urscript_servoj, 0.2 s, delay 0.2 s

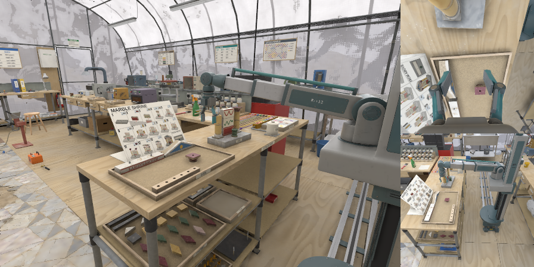R joints -14 99 125 125 0 -99 -75, 729 171 1038, 0 -1 -100, -100 2 0, 68. Torso joints 661. Base. Camera -16 1086 1294, 64 -72 -27, -75 -66 0
servoj([-0.2485, 1.7338, 0.125, 0.125, -0.0065, -1.7326, -1.3082])
rq_move(74)
set_torso([0.661])
set_base([0.000, 0.000, 0.0000])

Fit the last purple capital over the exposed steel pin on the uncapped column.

servoj([-0.4190, 1.6865, 0.126, 0.126, -0.0007, -1.6892, -1.1617])
set_base([0.000, 0.000, 0.0001])
